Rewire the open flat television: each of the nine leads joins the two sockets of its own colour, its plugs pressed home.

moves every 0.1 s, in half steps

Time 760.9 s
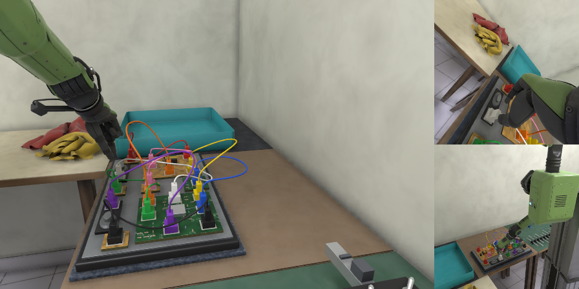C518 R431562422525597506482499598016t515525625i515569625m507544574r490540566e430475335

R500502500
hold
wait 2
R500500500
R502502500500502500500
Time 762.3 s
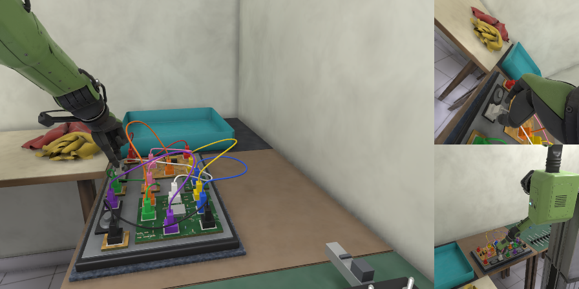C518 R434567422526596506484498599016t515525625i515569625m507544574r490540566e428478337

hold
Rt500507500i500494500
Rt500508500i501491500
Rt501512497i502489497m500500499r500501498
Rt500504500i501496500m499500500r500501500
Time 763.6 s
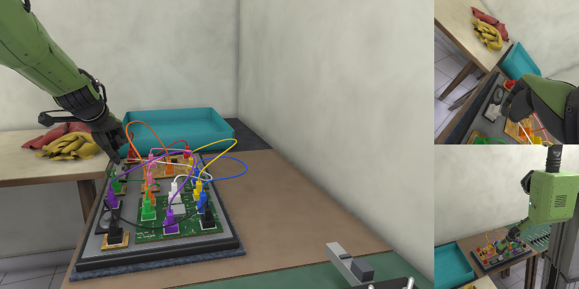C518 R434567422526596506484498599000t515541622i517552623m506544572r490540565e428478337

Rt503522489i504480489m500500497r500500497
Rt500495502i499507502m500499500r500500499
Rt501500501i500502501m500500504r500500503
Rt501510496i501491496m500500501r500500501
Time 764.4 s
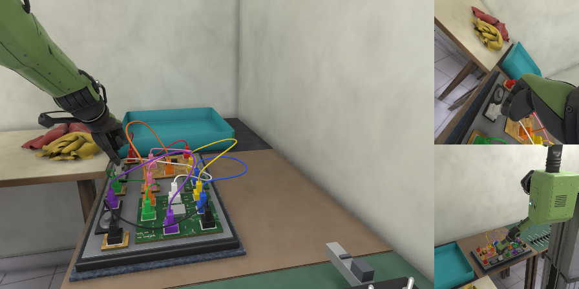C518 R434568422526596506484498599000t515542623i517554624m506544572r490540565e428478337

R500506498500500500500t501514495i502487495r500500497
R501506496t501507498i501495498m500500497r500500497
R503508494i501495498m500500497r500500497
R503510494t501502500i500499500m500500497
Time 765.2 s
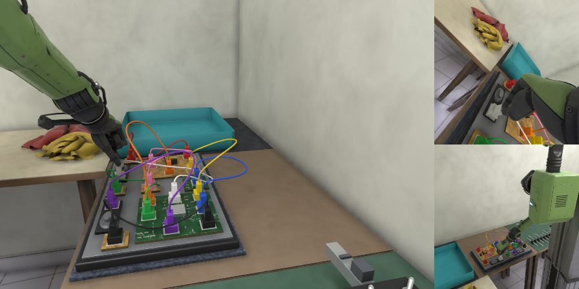C518 R434568422526596507484497599000t514543623i517553624m506544565r490542558e428478337

R506518489m500500502r500500502
Rt502501500i500500501m500500503r500500503
R508518491t502505499i501496499m500500501r500500501
R508518491t502508498i501493498m500500498r500501498
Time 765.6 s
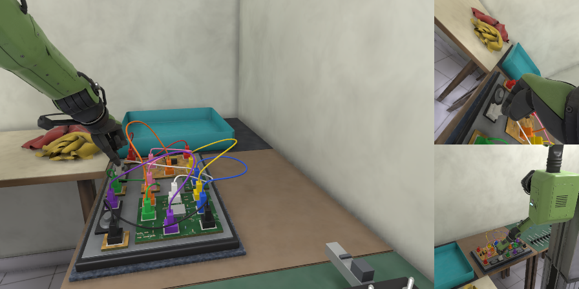C518 R434568422526596508484497599000t514543623i517553624m506544568r490541560e428478337

Rt502507498i501496499
Rt502504499i500498500m500500497r500501497
Rt502502499i500500501r500500499
R508516491t502500500i500502501m500500501r500500501
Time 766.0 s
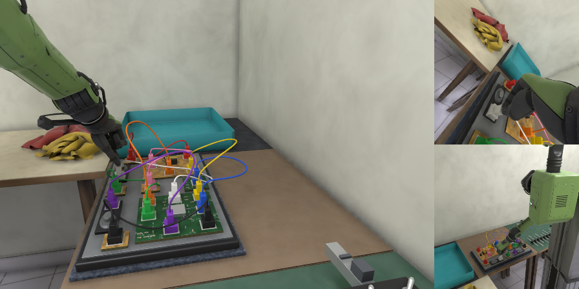C518 R434568422526596508484496599000t514542623i517552624m506544565r490542557e428478337

R505512495m500500502r500499503
R503508496498500500500t502500500
R500504498500500500500t501497501i499505501m500500502r500499503
R500500500t501492501i498508501m500501504r500499505
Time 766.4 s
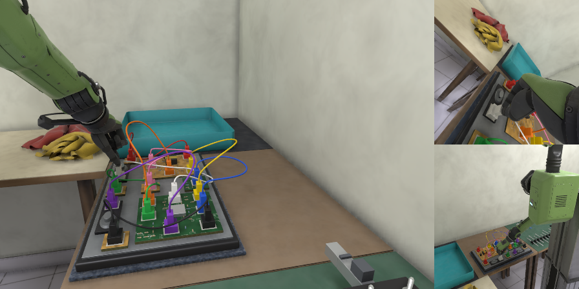C518 R434568422526596508483497599000t514541623i517555624m506544567r490541561e428478337

R498498500500500500500t501484501i498515501m500499507r500499505
R496494499t501483501r500499504
R494486499498500500500t500489500
R492478499498500502500t500496500r500500501
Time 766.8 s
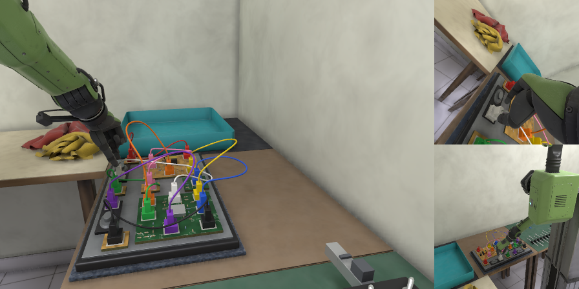C518 R433566422526596507483498599016t515525624i515568625m507543574r490540565e428477336

R490476498498500502500
R492480499t500501500
R494486499498500500500
R496492499
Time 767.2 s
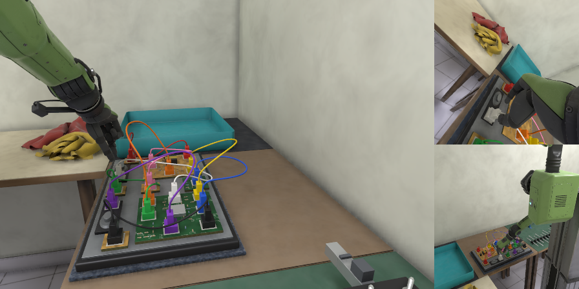C518 R432562422525597505483499599015t515525624i515568625m507543574r490540566e430475335

hold
hold
R501488496510490504500
R501476492519480507500
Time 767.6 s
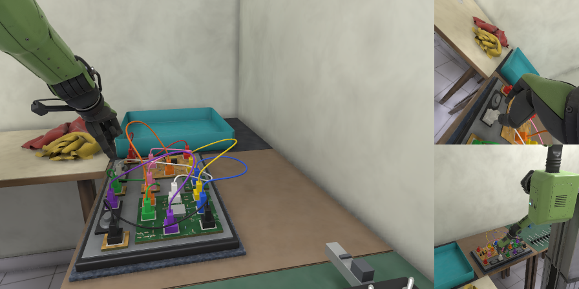C518 R431560421523597511478494597015t515525624i515568625m507543574r490540566e431473334

R501462482526470515500
R501454474531462522500
R502454464528458527500
R506456452523460530500
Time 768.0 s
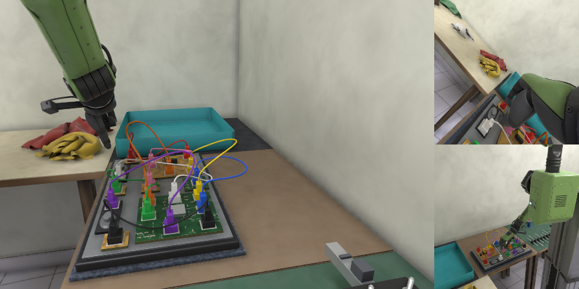C518 R431551416501594534456470585015t515525624i515568625m507543574r490540566e447458334

R515462438516468535500
R526468423511478541500
R536476409507492542500
R548480399501502541500
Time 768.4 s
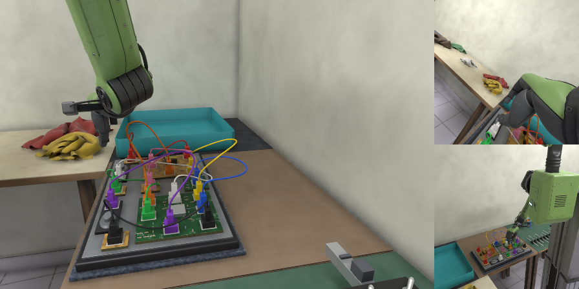C518 R436544399470587539458451576015t515525624i515568625m507543574r490540566e455449337

R565484408492506531500
R584486427486502520500
R601490469481494503500
R608494507478490488500
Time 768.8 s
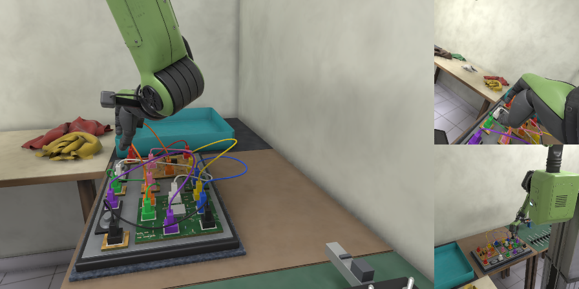C518 R454541387461587529461455581015t515525624i515568625m507543574r490540566e459447341

R604512532472494473500
R589536538468502462500
R558558530469516458500
R529570517473526459500
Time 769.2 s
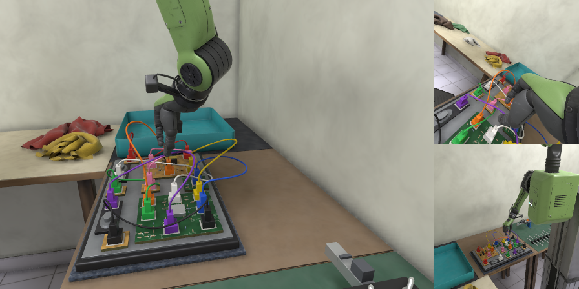C518 R471548393482598511456482588015t515525624i515568625m507543574r490540566e467442351

R511566508480528464500
R501554504485526471500
R495540503488520478500
R496526501490514486500
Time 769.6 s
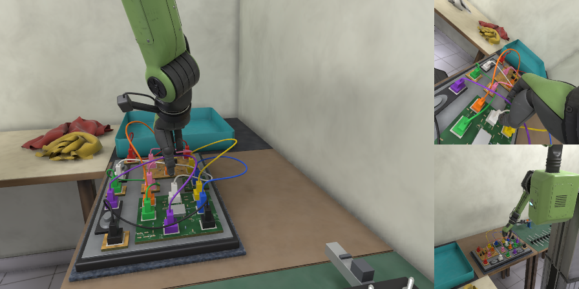C518 R473561393506600499473503596015t515525624i515568625m507543574r490540566e463446346

R498514502495510491500
hold
R498502500498502498500
hold
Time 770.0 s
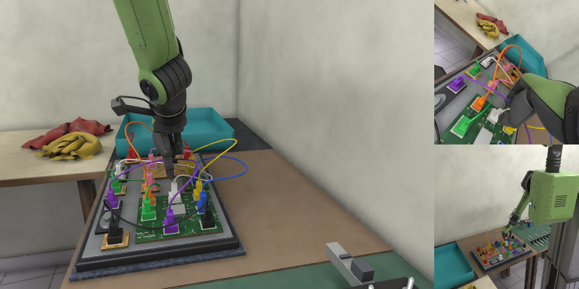C518 R473562393509600497476505597015t515525624i515568625m507543574r490540566e462447345

hold
R500500500
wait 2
R504508501507508505500
R508514501513514506500
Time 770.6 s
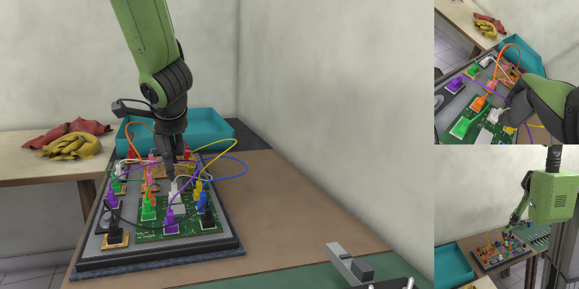C518 R473563393507600500480502598015t515525624i515568625m507543574r490540566e461448345

R508518501510512502500
R506518501505506493500
R502514502
R500508502501500494500
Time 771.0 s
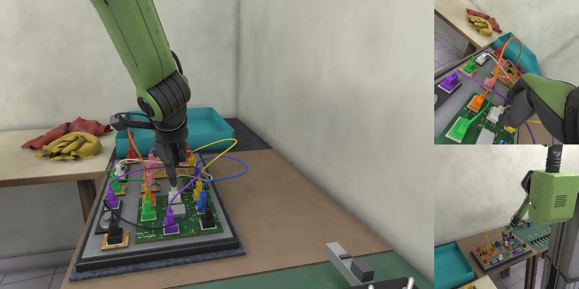C518 R474567394510599503484499599015t515525624i515568625m507543574r490540566e457454343

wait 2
R500500500
Rt500508500i501492500
Rt500504500i501494500
Rt501514496i502487496m500500498r500500498
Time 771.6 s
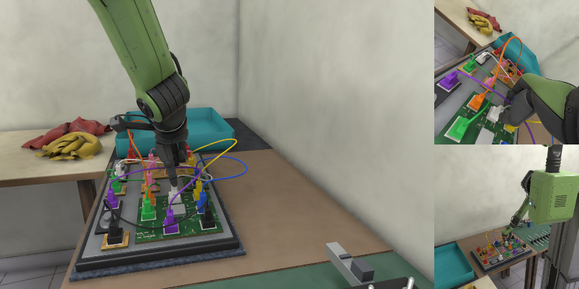C518 R474567394511599503484499599008t515530624i516563625m507543574r490540566e456455342

Rt500504500i500495500m500500501r500500501
Rt500501501i500498501m500500501r500500501
Rt499498502r500500501
Rt500502501i500499501
